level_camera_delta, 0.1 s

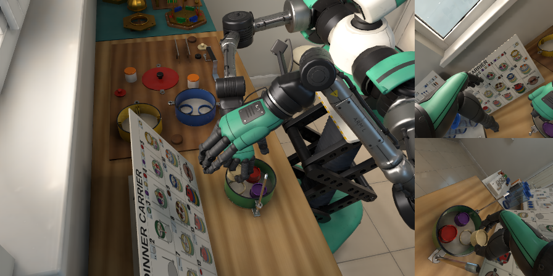R 95 707 530, -12 99 -4, 35 0 -94, 35, tips 16 19 125, 25 69 126, 6 70 125, -11 42 56, -22 41 51. L 64 487 402, 0 100 0, 98 0 19, 96, tips 15 12 123, 21 -106 124, 4 -106 125, -13 -107 122, -28 -104 102. Base. Camera 802, 2 74 67, 100 -2 0

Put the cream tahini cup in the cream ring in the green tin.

R501502500500500501485t502514498i499491498m500495498r500500500l500500500 L500500500 B500500500
